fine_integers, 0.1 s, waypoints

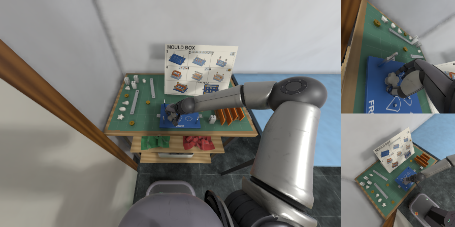R 487 -2 809, 0 1 -100, 71 70 1, 24, tips 13 14 104, 13 64 105, 5 37 62, -8 34 55. Base. Head 0 54. Camera 124 -1 1350, 58 0 -81, 0 -100 0
48727,-198,80867,-12092,-28938,-192,2355,1260,1425,10400,1271,6411,10529,542,3668,6189,-837,3385,5514,0,0,0,-10,9493

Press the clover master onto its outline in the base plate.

49922,1127,82502,-12300,-29470,-2318,2399,1265,1329,10406,1273,6432,10531,543,3673,6191,-836,3392,5517,-12,1,1,33,9485
